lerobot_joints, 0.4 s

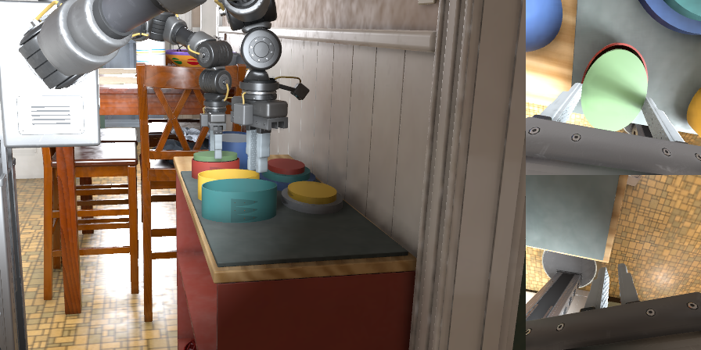R joints 126 48 -121 131 -73 15 -34, 409 -321 206, 0 0 -100, 40 -92 0, 15. L joints 108 53 -125 112 -67 2 -36, 464 390 87, 1 0 -100, -4 -100 0, 89. Torso joints 677. Base. Camera 134 -1386 451, 25 94 -23, 97 -25 2
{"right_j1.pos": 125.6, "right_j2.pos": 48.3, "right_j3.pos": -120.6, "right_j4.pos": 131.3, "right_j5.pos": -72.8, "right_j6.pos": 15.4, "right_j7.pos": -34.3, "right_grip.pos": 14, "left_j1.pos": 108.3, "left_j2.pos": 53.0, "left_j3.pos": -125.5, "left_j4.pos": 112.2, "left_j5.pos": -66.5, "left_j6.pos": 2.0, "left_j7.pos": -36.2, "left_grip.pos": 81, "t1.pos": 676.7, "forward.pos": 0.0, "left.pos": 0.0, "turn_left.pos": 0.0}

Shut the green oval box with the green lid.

{"right_j1.pos": 125.6, "right_j2.pos": 48.3, "right_j3.pos": -120.6, "right_j4.pos": 131.3, "right_j5.pos": -72.8, "right_j6.pos": 15.4, "right_j7.pos": -34.3, "right_grip.pos": 14, "left_j1.pos": 106.8, "left_j2.pos": 52.8, "left_j3.pos": -125.6, "left_j4.pos": 111.8, "left_j5.pos": -65.5, "left_j6.pos": 1.0, "left_j7.pos": -36.4, "left_grip.pos": 71, "t1.pos": 676.7, "forward.pos": 0.0, "left.pos": 0.0, "turn_left.pos": 0.0}
